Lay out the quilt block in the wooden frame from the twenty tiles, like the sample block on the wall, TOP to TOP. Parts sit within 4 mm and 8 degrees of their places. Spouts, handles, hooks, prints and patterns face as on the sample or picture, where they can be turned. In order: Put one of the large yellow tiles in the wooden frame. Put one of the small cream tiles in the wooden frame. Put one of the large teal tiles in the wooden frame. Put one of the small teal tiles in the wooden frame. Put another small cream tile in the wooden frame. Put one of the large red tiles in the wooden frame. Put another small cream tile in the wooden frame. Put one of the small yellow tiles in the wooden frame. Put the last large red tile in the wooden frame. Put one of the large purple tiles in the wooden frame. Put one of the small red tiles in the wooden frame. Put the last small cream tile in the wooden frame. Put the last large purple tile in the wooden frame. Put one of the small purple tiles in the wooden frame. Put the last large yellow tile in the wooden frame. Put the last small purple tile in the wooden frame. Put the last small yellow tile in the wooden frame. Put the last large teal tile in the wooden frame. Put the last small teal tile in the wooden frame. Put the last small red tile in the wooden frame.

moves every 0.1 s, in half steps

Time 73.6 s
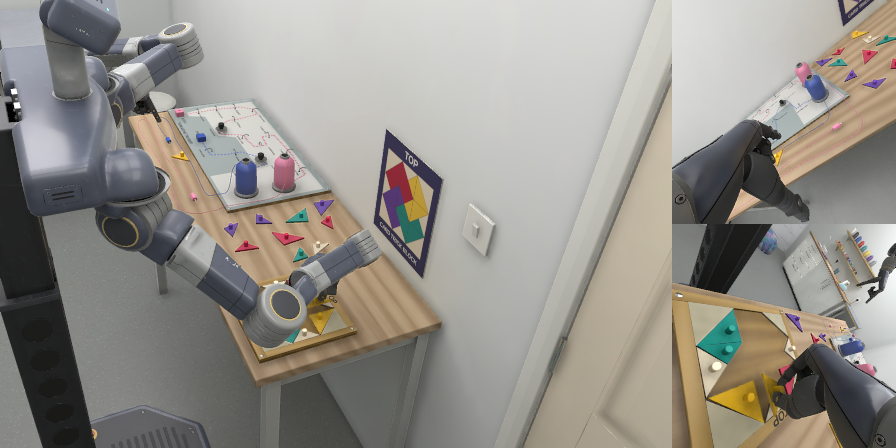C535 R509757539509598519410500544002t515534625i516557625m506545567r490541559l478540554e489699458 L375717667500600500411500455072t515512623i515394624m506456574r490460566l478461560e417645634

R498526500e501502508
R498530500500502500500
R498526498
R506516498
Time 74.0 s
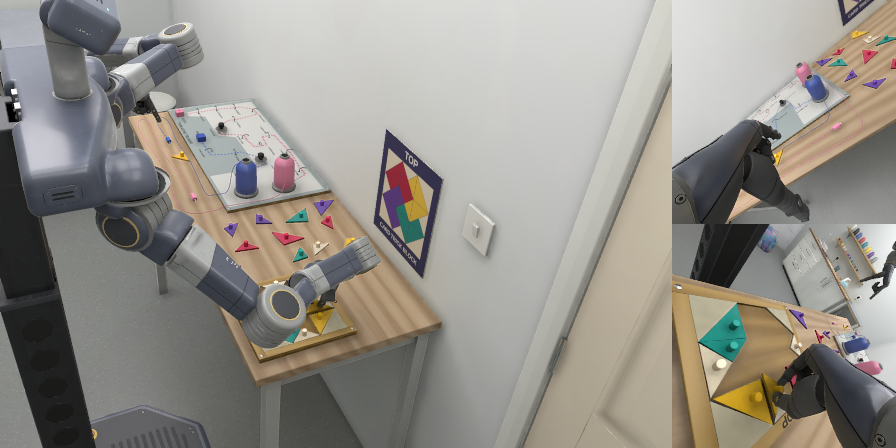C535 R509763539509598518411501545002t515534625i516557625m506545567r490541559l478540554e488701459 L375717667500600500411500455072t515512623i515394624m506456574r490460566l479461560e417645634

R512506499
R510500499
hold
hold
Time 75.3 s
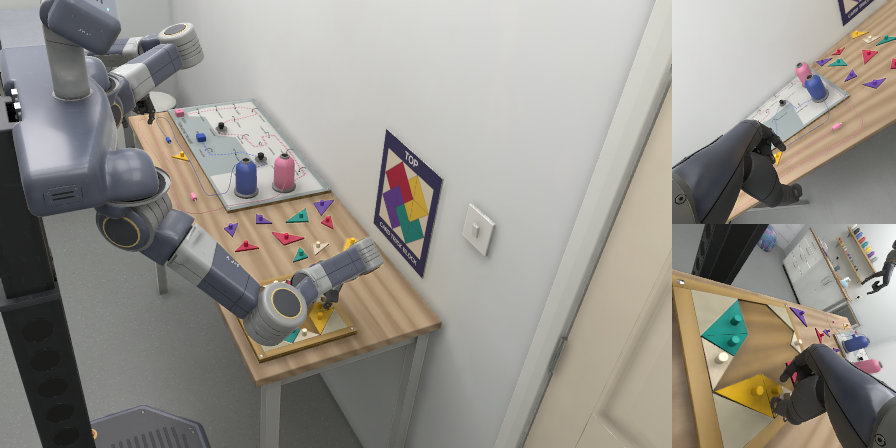C535 R511762539509598518411501545016t515525625i515568626m506545569r490540562l478540556e489700460 L375717667500600500411500455032t515487625i515423626m506456574r490460566l478461560e417645634

R501456492498512500500m500500502r500499503l501499504 Lt500491500i500505500
R505454484498524502500m500500502l501500502e500484468 Lt500491500i500505500
R512456471498532502500m500500502r500500502l500500502 Lt500500499i500504500
R517462457498536502500m500500502 Lt500498499i500508499m500500497r500500497l500500498
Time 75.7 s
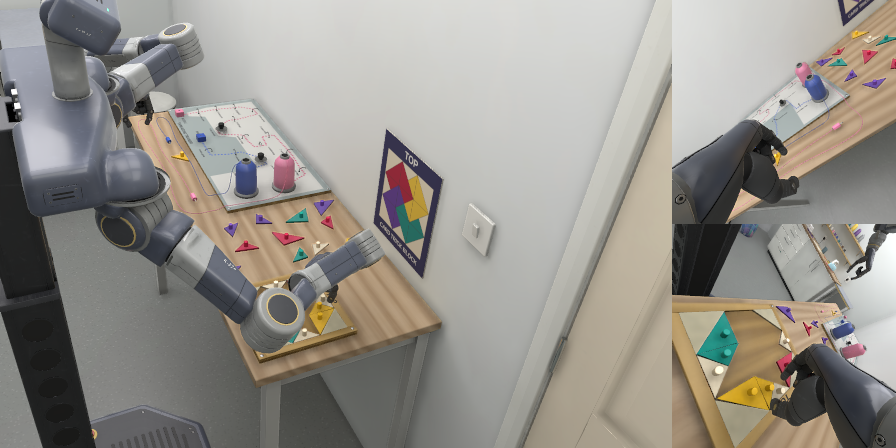C535 R513753534512598514421501561018t515524625i515570626m507544571r490539565l478539559e488697453 L375717667500600500411500455022t515480624i515430625m506456574r490460566l478461560e417645634

R522470447498536502500m500500502r500501501 Lt500499500i500501500m500500501r499500500l501500500
R522476443498536502500r500501501 Lt500494499i500503499m500500499r500500499l501500499
R524482443498536502500m500500502e475496452 Lt500498500i500498500m500500502r500500502l500500501
R524486443498536504500e473496454 L500498498t500499500i500502500m500500501r500500501
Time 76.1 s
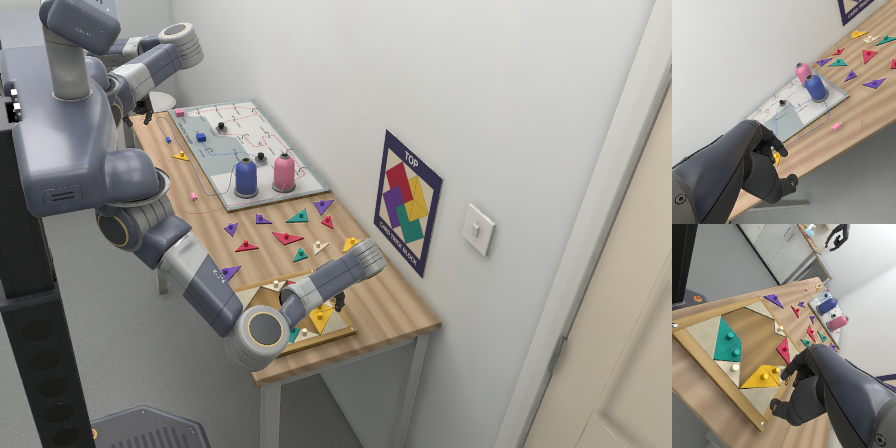C535 R519748522513599509440501580018t515524625i515570626m507544573r490540566l478539560e482697441 L375717667500600500411500455017t515476624i516432625m506457574r490460566l479461559e417645634

R524488441498538504500e473498458 L510496497500496500500t500497500i500504500m500500498r500499498l500500499
R524490441498538502500m500499501e471498460 L524492498500490498500t500499500i500501500m500499500r500499500l501500500
R524492441500536502500e470498464 L540488497500482498500i500497500m500500501r500500501
R524492441500536504500 L555486494500476500500i499496500l500500501
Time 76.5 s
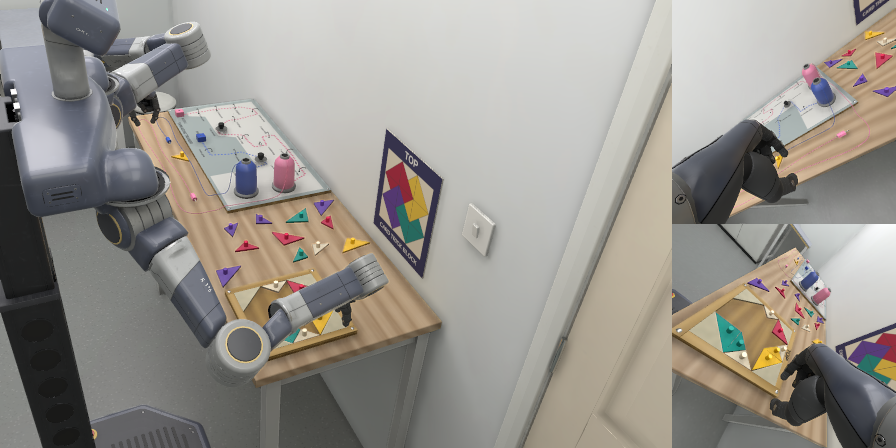C535 R524746510513599504465500594018t515524625i515570626m507543574r490540566l478539560e476697432 L382715667501600500415500447016t515475624i516432625m506456574r490460566l479461559e421643630

R526492440500536504500 L569482493500472500500
R526490440500536502500 L577478493500468500500e576474417
R524490441498536502500 L581476493500464500500e572474405
R524490441498536504500 L581476493500464500500e567482396
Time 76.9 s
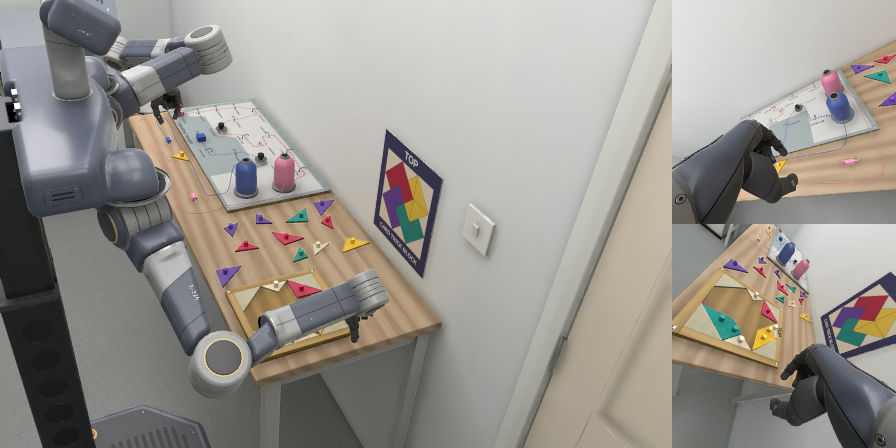C535 R530744497511599500492501600018t515524625i515570626m507543574r490540566l478539560e469697426 L400710666501600500431500427017t515475624i515430625m506457574r490460566l478461560e437638614

R524490441500536504500 L581478493500466500500e559488390
R524490441500538502500 L580480495500466500500e558512388
R524490441500538502500 L580478495500464500500e552532385
R524490443500536502500 L582478495500464500500e540528384
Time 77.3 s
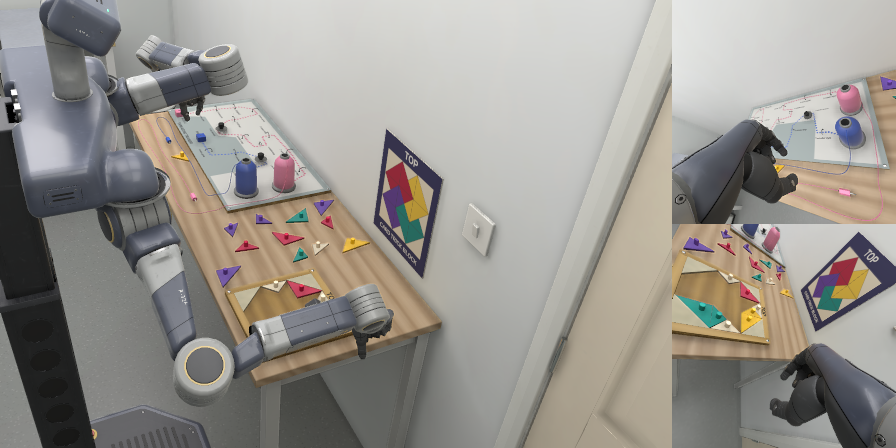C535 R536743484508600498520500598018t515524625i515570626m507543574r490540566l478539560e463696421 L417706664500600500453500412017t515475624i515430625m506457574r490460566l478461560e449640590

R524490443502536502500 L582480495500464500500e523518393
R524488441502536502500 L580480495500466498500e514518407
R524490441500536502500 L580478495500466498500e507520418
R524490443500536502500 L580478495500464500500
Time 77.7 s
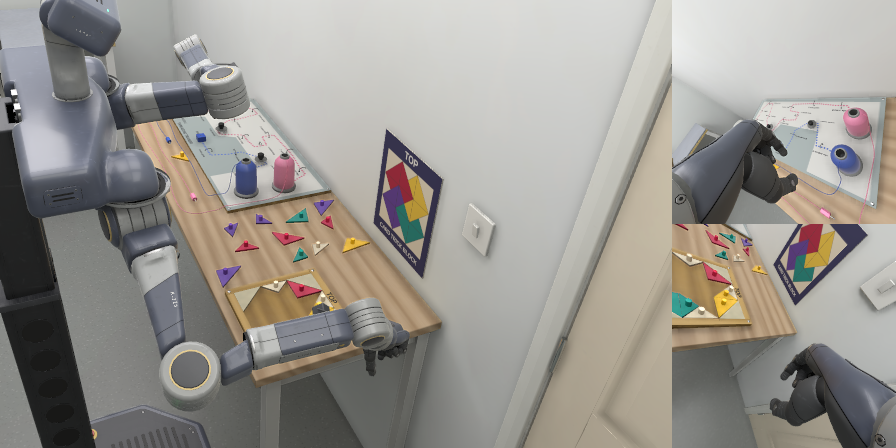C535 R541741471505600497546500589018t515524625i515570626m507543574r490540566l478539560e459695418 L436701663500600500477500403017t515475624i515430625m506457574r490460566l478461560e452644569

R524490443502536502500 L580480495500464500500
R524488443502536502500e491488489 L580480495500464498500
R524488443502536502500e495484490 L580480497500464498500
R522490443502538502500 L580480497500464498500
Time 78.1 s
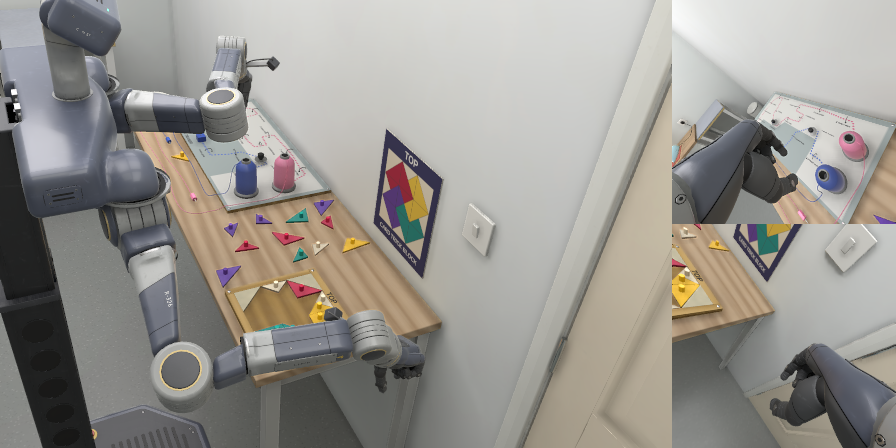C535 R547739458502600498569500573018t515524625i515570626m507543574r490540566l478539560e457693415 L454697662500600500503500400017t515475624i515430625m506457574r490460566l478461560e453652559

R522490443502538502500 L580480497500462498500
R524490443502536502500 L578480495498464498500
R519490449502532502500 L568482497498468498500
R517490459502526500500e502488494 L556484498500474500500e504502528
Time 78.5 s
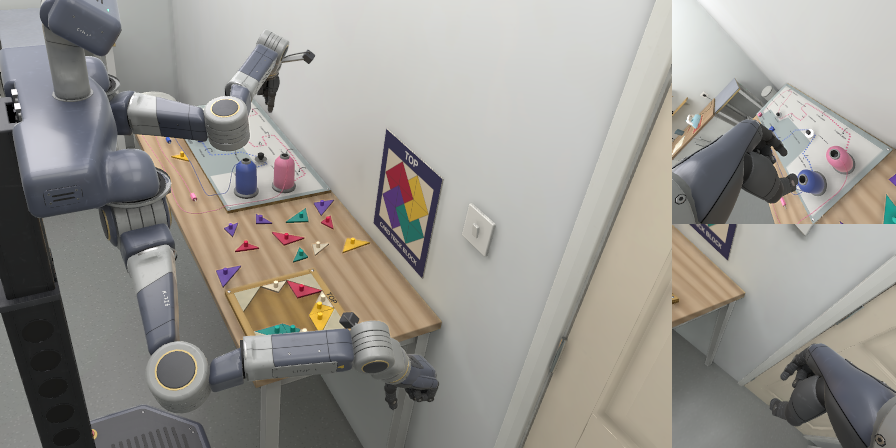C535 R552737447500600500585500552018t515524625i515570626m507543574r490540566l478539560e456691414 L471693661500600500528500404017t515475624i515430625m506457574r490460566l478461560e454659562

R512492469500520500500 L542488499500480498500
R506494476500516500500 L528490500500486498500
R501496488 L512494501500492498500
hold
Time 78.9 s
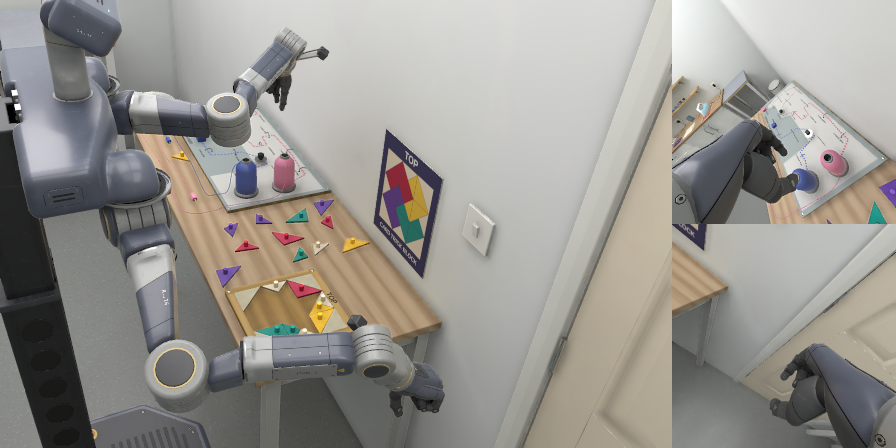C535 R554736442500600500590500544018t515524625i515570626m507543574r490540566l478539560e456690413 L477691661500600501537501407017t515475624i515430625m506457574r490460566l478461560e454659566

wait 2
L498500500
hold
R496498504
R496496506
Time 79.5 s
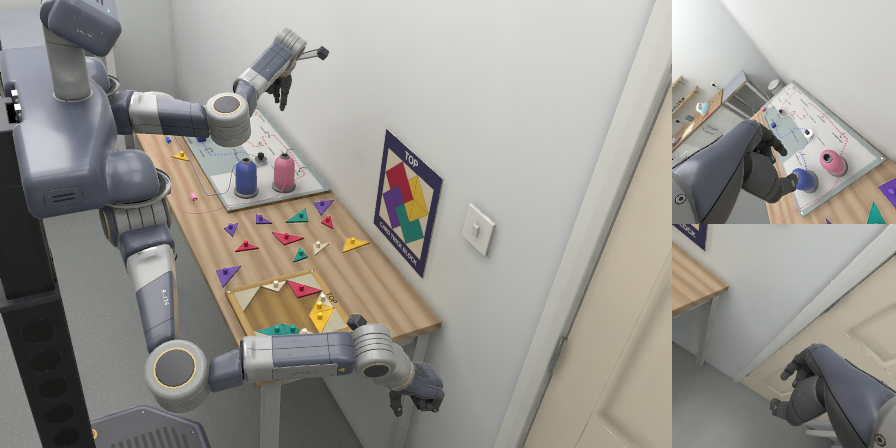C535 R554736443500600500590500545018t515524625i515570626m507543574r490540566l478539560e456690413 L477691661500600501536500407017t515475624i515430625m506457574r490460566l478461560e454659566

hold
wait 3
L496498504
L491494509502496498500
L487492517504494496500e501514512
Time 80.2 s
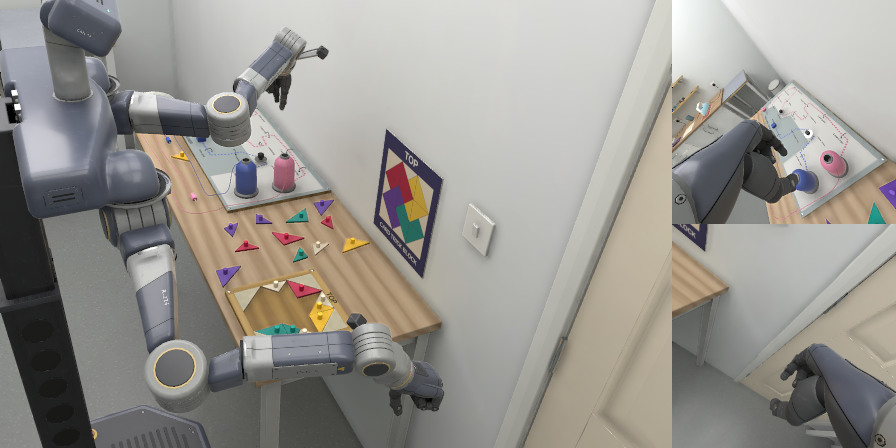C535 R554736443500600500590500545018t515524625i515570626m507543574r490540566l478539560e456690413 L476690662501600501537501407017t515475624i515430625m506457574r490460566l478461560e454659566

L484490523506492494500e503526516
Re504502502 L482484527511490493500e501528518
L480480529513488491500e501530522
L480476531515488491500e498538524
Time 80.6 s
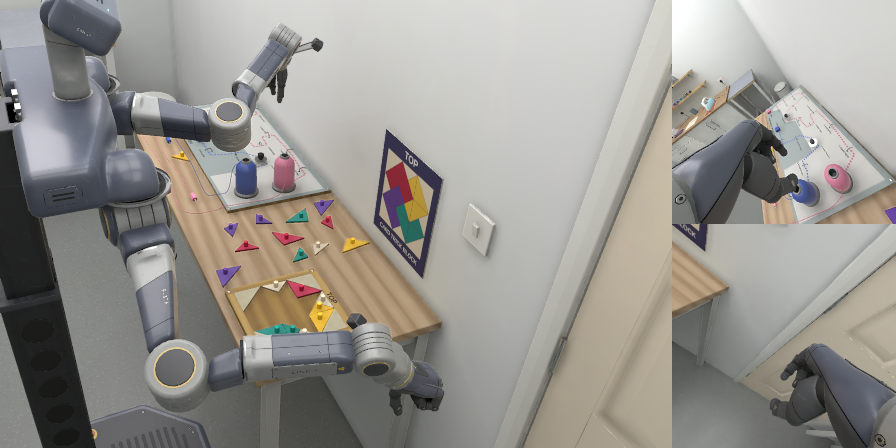C535 R554736443500600500590500545018t515524625i515570626m507543574r490540566l478539560e456690414 L474687667506599509544505410017t515475624i515430625m506457574r490460566l478461560e455664570

L478474533517488489500e498542532
L480472533519488487500e494548530
L484468533521490487500e492548536
L490468529521494487500e488552537
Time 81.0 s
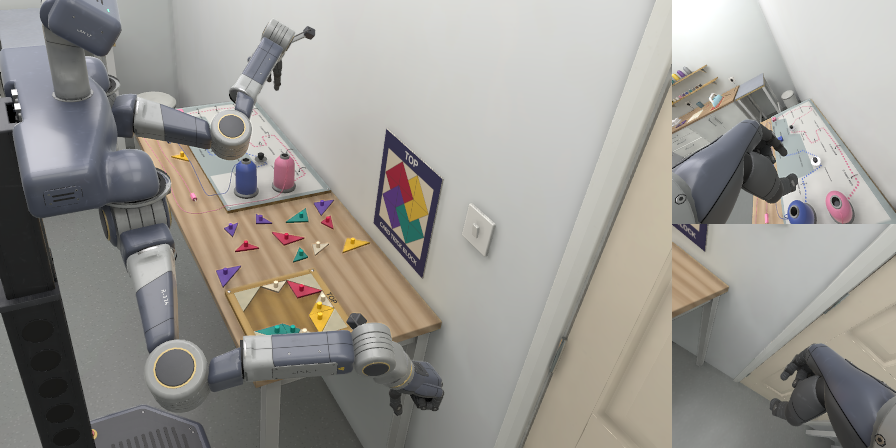C535 R554736443500600500590500545018t515524625i515570626m507543574r490540566l478539560e456690414 L470681675513596523553513416017t515475624i515430625m506457574r490460566l478461560e453674576

L497468522523496487500e483558539
L505472516523500487500e479560539
L513476509523504489500e475558540
L522484499521508491500e469560540
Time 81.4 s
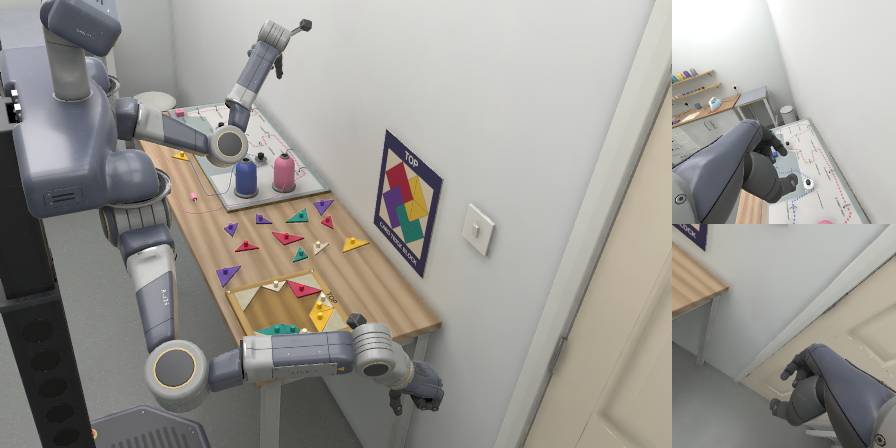C535 R554736443500600500590500545018t515524625i515570626m507543574r490540566l478539560e456690414 L472674679520590539554523419017t515475624i515430625m506457574r490460566l478461560e449687585

L531494490518512493500e465560538
L539508481516516495500e460560535
L546522469512520497500e456558533
L553540459508524501500e454556531
